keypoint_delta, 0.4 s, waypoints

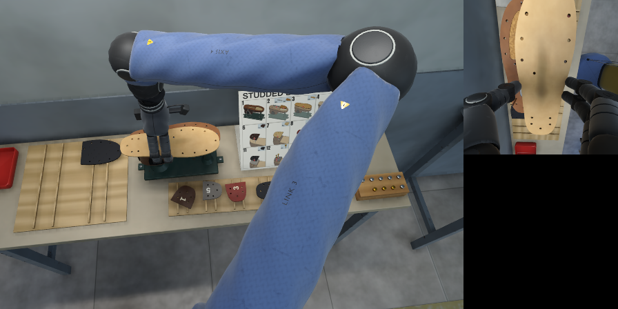R -178 858 486, -1 100 0, 9 1 -100, 80, tips 0 -49 177, 15 55 178, -15 53 178. Base. Camera 1898, 2 89 46, 100 -2 0

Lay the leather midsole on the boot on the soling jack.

R505506503503500488500500517t500513498i500487500m500493500 B500500500
